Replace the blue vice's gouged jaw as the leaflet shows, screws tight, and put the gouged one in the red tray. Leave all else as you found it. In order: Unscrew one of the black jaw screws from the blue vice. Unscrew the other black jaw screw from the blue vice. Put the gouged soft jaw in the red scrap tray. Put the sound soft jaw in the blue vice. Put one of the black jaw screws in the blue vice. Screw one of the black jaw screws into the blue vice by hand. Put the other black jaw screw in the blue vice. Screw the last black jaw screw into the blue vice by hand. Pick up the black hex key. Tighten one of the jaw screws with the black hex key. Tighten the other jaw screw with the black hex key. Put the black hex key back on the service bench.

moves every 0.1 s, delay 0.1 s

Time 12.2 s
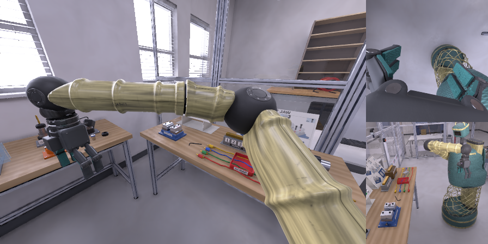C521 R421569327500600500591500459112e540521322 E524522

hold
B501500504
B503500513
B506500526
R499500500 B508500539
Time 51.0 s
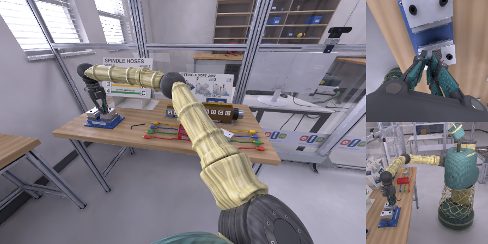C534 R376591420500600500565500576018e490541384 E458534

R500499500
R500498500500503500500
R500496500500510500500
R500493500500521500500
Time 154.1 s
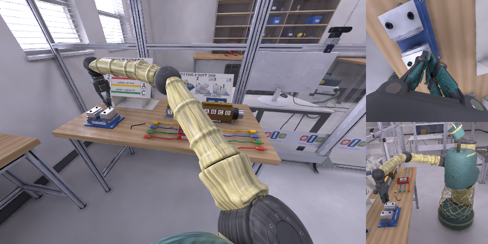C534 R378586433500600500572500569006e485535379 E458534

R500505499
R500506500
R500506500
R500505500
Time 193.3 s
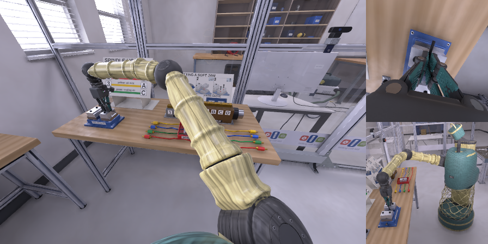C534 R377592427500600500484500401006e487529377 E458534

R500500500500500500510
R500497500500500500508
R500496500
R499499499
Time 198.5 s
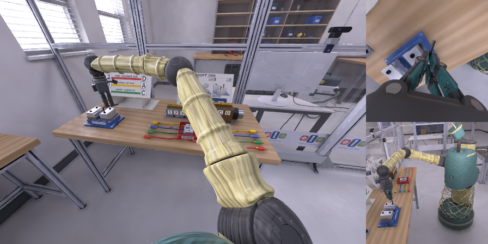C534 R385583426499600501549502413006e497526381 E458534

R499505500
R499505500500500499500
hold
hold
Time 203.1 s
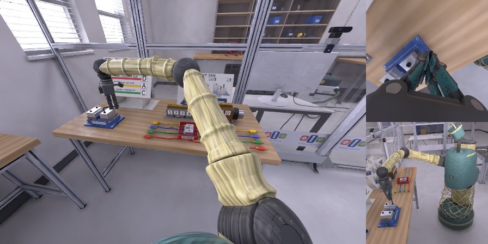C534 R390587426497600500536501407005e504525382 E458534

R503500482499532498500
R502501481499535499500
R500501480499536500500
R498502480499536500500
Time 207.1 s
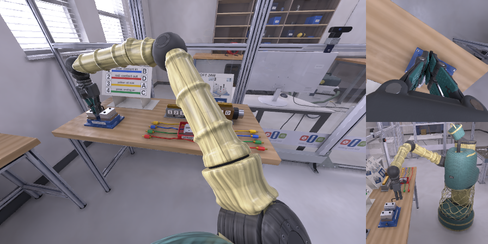C534 R380583407500600500403500477005e493509369 E458534

R526500514499451500500e528510519
R523501518499451500500e525516520
R519501521500452499500e520522520
R515501523500453499500
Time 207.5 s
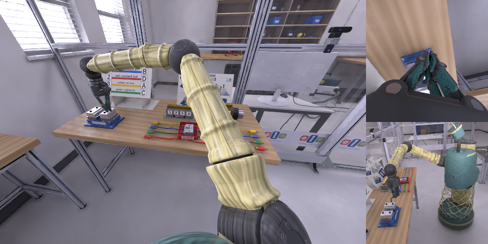C534 R390583414500600500445500417005e504516377 E458534

R511501525500454500500
R506500525500455500500
R503500525500455500500
R499501525500456500500
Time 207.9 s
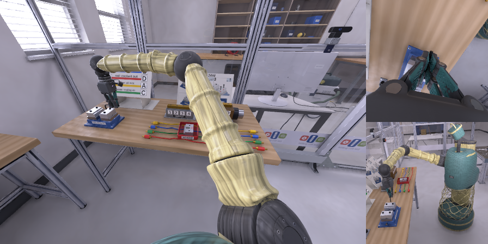C534 R394583426500600499512499401005e505524382 E458534

R495501525501456500500
R491501522501455500500
R488500519501457500500
R489500514501467500500
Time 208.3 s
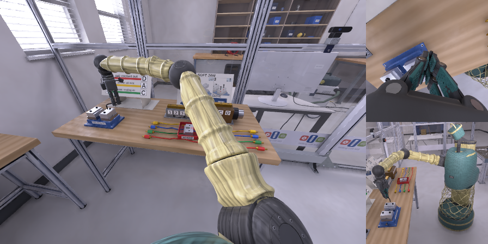C534 R390583436500600499571499430005e498532383 E458534

R492500508500478500500
R496499504500489500500
hold
R500500499
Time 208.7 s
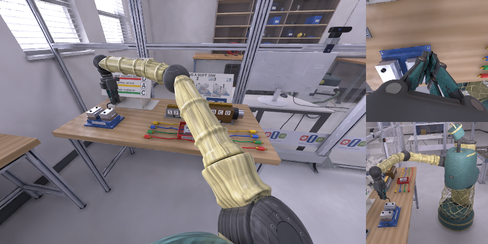C534 R388584439501600499584499446005e494534383 E458534

hold
R500499500
R499499502
R498500504
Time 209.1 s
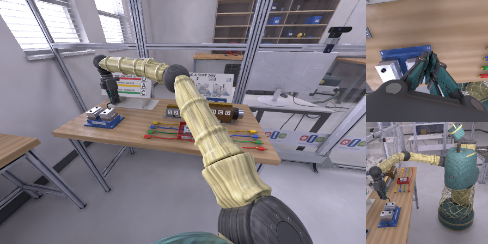C534 R388584439500600500584499446005e494534383 E458534

R497501507
R497500509501500500500
R497500510
R496500510
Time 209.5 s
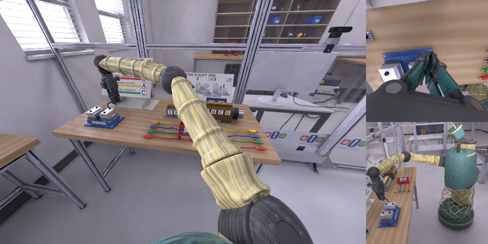C534 R387584443500600500584500446005e490536382 E458534

R496500508
R498500505
R500500502
R500502500
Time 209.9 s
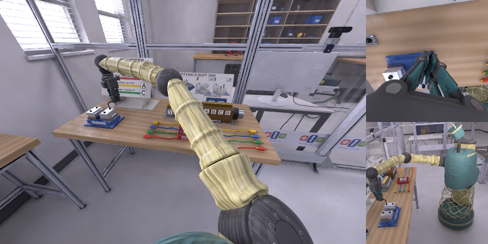C534 R386584446500600500584500446005e487537381 E458534

R499503500500499500500
R500504500
R500504499
R500504499
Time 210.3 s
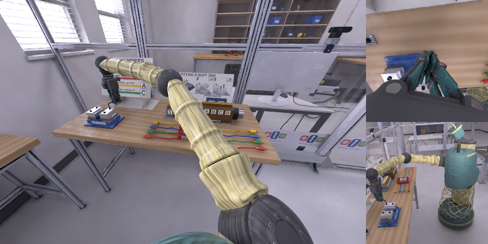C534 R386586446500600500584500446005e487538381 E458534

R499503499500500500500
hold
hold
R503500497500507500500
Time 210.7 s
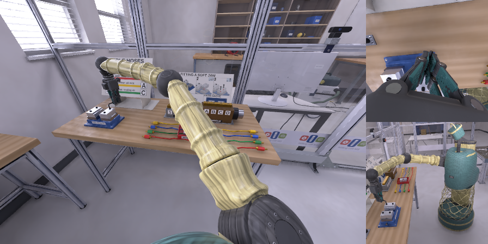C534 R386587446500600500584500446005e487539381 E458534

R506500494500515500500
R508500492500521500500
R510500489500527500500
R510500485499532500500
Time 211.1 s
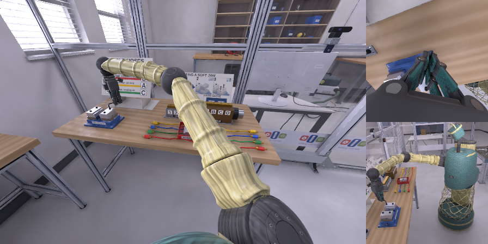C534 R389587443500600501565501424005e494535383 E458534

R510500483499534500500
R507500481499535500500e515485499
R506500480498536500500
R503500480498536500500
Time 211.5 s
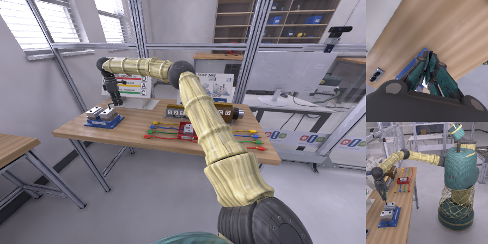C534 R392587436500600501520501402005e501529383 E458534

R501500479498536500500
R498500479499537500500
R496500479499537500500
R493500479499537501500
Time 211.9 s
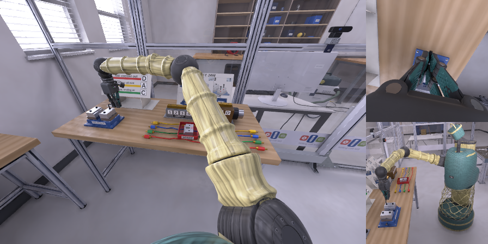C534 R392587429500600501470501405006e502524381 E458534

R491500479499538501500
R488500480499538501500
R486500481499538501500
R484500482499535501500
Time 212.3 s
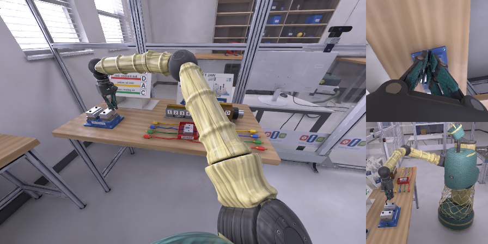C534 R389587423500600501427501432011e500520378 E458534

R482501483499533501500
R481501485499530501500
R480501487499527501500
R480501489499525501500
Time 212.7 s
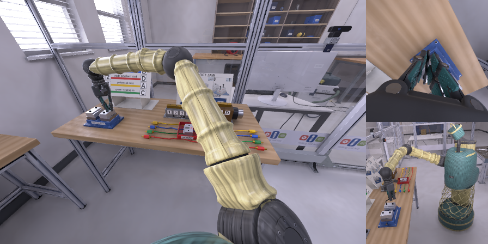C534 R384587420501600500406501465013e494518375 E458534

R480501491500522501500
R481501492500519502500
R482501493500516502500
R484501494500512502500
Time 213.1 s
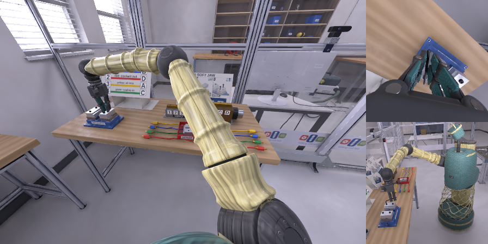C534 R381587419502600500401502488014e490517373 E458534

R485501495500510502500
hold
R488501496
hold
hold
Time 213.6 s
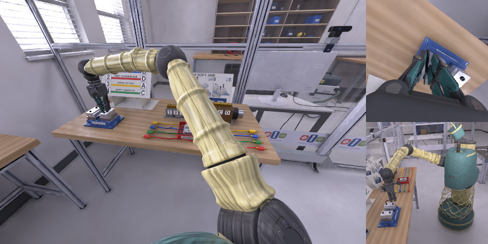C534 R381587419502600500400501494014e490517373 E458534

R491501496500498502500
R494501496500491502500
R497501497500489502500
R500500498500489501500
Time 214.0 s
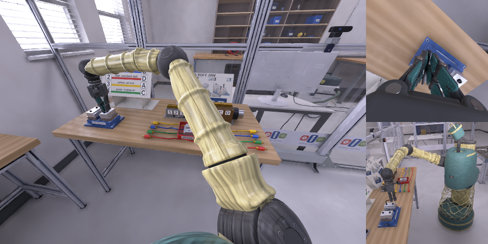C534 R382587419501600500402501479007e492518374 E458534

R501500499500490501500
R503500500500493501500
R503498500500496500500
R501495499
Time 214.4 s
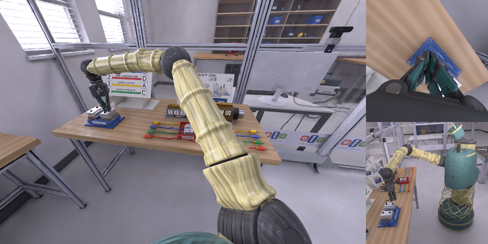C534 R383587419500600500406500467005e495518375 E458534

R501490499500500500500
R503486499500498500500
R510486498500492500500
R518489497500485500500
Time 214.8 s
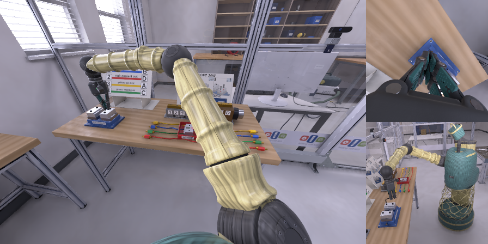C534 R385582419500600500408500462005e497516375 E458534

R529493496499475500500e533493507
R538497495499467500500
R544501497500461500500
R546502500499458500500
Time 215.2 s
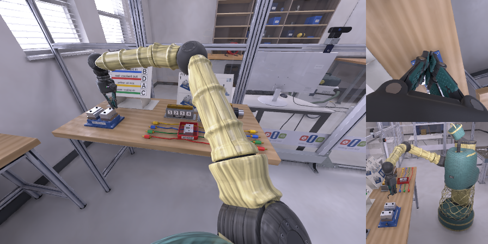C534 R401581417500600501436500423005e515515380 E458534

R543502502499457499500
R540503503499456499500
R537503503499456499500
R533504504499458499500
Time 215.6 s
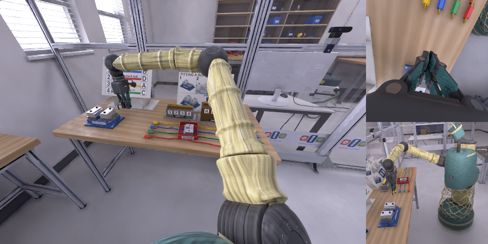C534 R419582418500600500497500400005e535520385 E458534

R524508505496463499500
R517514505492470497500
R509522505487479494500
R503528505483488492500
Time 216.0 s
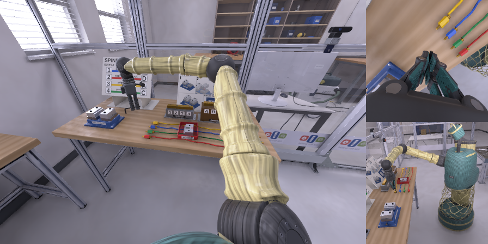C534 R427588421506599489542487410005e538527389 E458534

R498534506479494490500
R497536506478498488500
R497534505481500489500
R497529503484500491500
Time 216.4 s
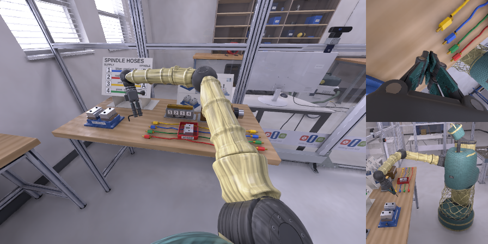C534 R427603423522589459542454422005e521540392 E458534

R498520502488500493500
R499513501493500495500
R500506500497500498500
hold
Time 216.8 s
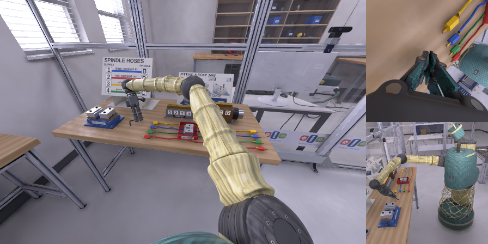C534 R426610424528581448538441429005e513548393 E458534

hold
hold
R499501499
R500503500
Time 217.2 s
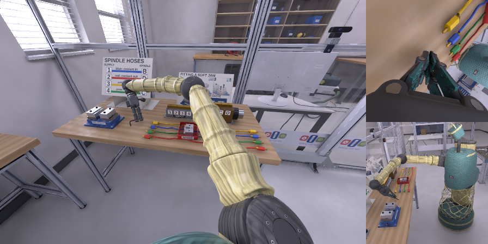C534 R426610424528581448538441429005e512548393 E458534

R500505500
R500505500
R500505499
R500505499
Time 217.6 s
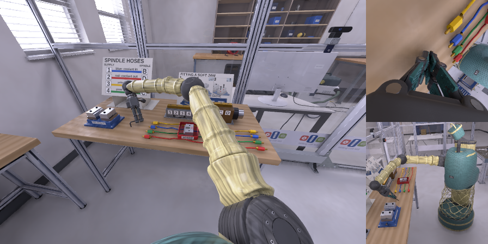C534 R426612424528581448538441429005e512549393 E458534

R500499499
hold
hold
hold
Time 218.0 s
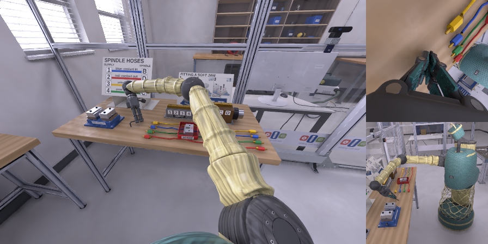C534 R426612424528581448538441429005e512549393 E458534

hold
hold
R500499500500500500510
R500499500500500500506
hold
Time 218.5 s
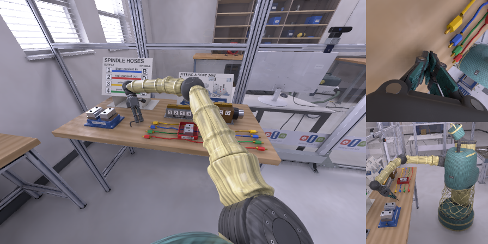C534 R426612424528581448538441429015e512549393 E458534

R499499499
R499498500
R499497501
R499497501
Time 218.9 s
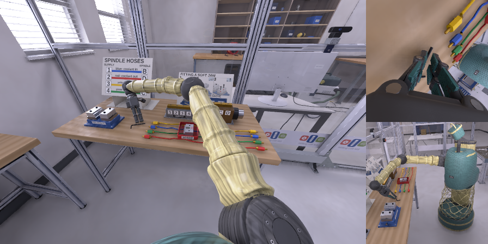C534 R426611424528581448538441429012e512548393 E458534

hold
hold
hold
R499497500
R499494501
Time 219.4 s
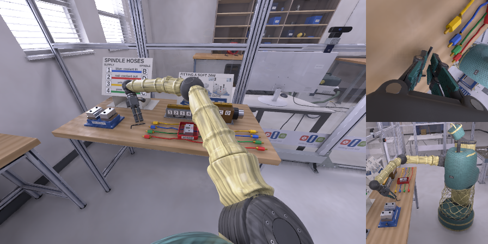C534 R426611425528581448538441429012e512548393 E458534

R498489503501500500500
R498484504502500501500
R500476501505500503500
R502468498509500505540
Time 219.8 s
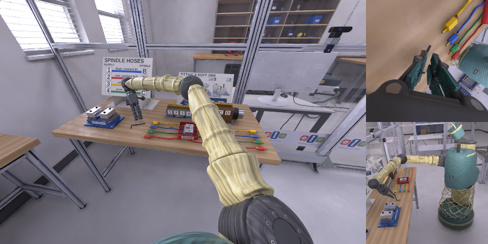C534 R425605426527582450539443428012e513544392 E458534

R505460495514500507540
R507456491518500509540
R510453488520500511540
R511453488521500512531
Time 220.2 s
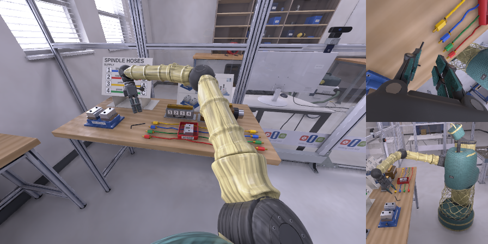C534 R428588423516594471544466417057e530529389 E458534

R509459489518500510500
R506467491514500508500
R504477494510500506500
R503486496506500503500
